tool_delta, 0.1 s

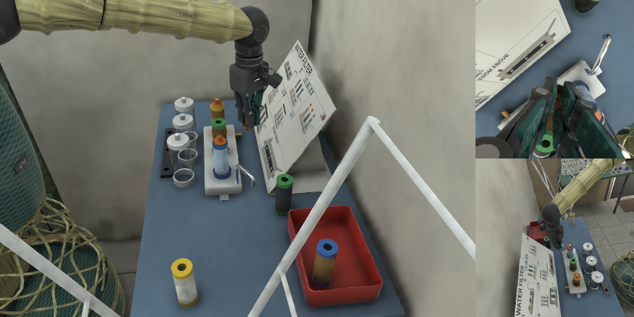R 15 517 805, -1 100 1, -77 0 -63, 8. Camera 721, -2 63 78, 100 3 0

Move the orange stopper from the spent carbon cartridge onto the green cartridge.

R556491504500501500492
